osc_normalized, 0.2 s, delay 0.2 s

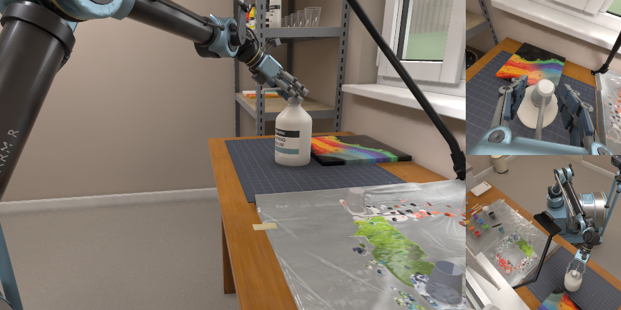R 163 968 233, 42 64 -64, 83 -55 -1, 70. Camera 644 48 353, -59 75 -30, 79 62 -2

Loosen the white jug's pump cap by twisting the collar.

[0.016, 0.018, 0.004, 0.000, 0.000, 0.000, 0.53]
